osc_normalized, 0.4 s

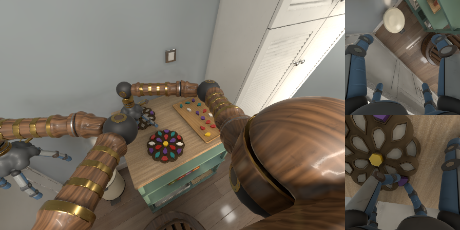R 706 -135 29, 0 0 -100, -80 60 0, 22, tips 0 -21 178, 139 0 164, 0 21 179, -138 0 163. L 604 328 119, 0 0 -100, 0 -100 0, 195, tips 0 110 179, 110 0 179, 0 -110 179, -110 0 179. Base. Head -32 46. Camera 106 -44 709, 59 -37 -72, -53 -85 0

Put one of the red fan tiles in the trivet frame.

[0.002, -0.002, 0.047, 0.000, 0.000, 0.000, 0.73, 0.000, -0.012, 0.003, 0.000, 0.000, 0.000, 0.000, 0.000, 0.000, 0.000, 0.000, 0.000, 0.000, 0.000, 0.000, 0.000, 0.000, 0.000, -1.00, 0.000, 0.000, 0.000, 0.000, 0.000, 0.000, 0.000, 0.000, 0.000, 0.000, 0.000, 0.000, 0.000, 0.000, 0.000, 0.000, 0.000]
